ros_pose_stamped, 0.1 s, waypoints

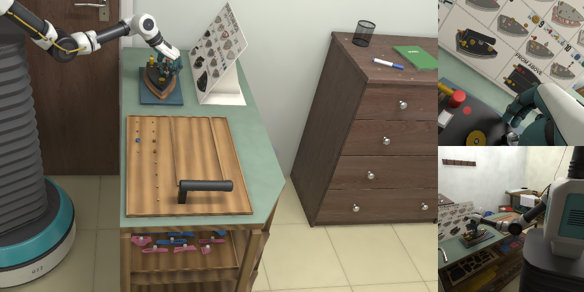R 628 -278 73, 0 0 -100, 82 -57 -1, 28, tips 11 22 125, 24 65 125, 6 66 125, -10 40 66, -22 39 59. Base. Camera -379 -1543 979, 58 54 -61, 74 -66 13
pose: {position: {x: 0.6275, y: -0.2782, z: 0.0733}, orientation: {x: -0.886, y: -0.463, z: 0.001, w: 0.003}}
gripper: {position: 0.0284}
thumb: {thumb_x: 0.0108, thumb_y: 0.0218, thumb_z: 0.1248}
index: {index_x: 0.0237, index_y: 0.0649, index_z: 0.1253}
middle: {middle_x: 0.0060, middle_y: 0.0656, middle_z: 0.1251}
ring: {ring_x: -0.0097, ring_y: 0.0400, ring_z: 0.0660}
little: {little_x: -0.0216, little_y: 0.0393, little_z: 0.0595}
base: {forward: 0.0000, left: 0.0000, turn_left: 0.000}

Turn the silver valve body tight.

pose: {position: {x: 0.6112, y: -0.2698, z: 0.0732}, orientation: {x: -0.885, y: -0.466, z: -0.001, w: 0.001}}
gripper: {position: 0.0216}
thumb: {thumb_x: 0.0156, thumb_y: 0.0283, thumb_z: 0.1246}
index: {index_x: 0.0235, index_y: 0.0648, index_z: 0.1252}
middle: {middle_x: 0.0062, middle_y: 0.0645, middle_z: 0.1245}
ring: {ring_x: -0.0098, ring_y: 0.0401, ring_z: 0.0653}
little: {little_x: -0.0212, little_y: 0.0394, little_z: 0.0589}
base: {forward: -0.0003, left: 0.0004, turn_left: 0.000}
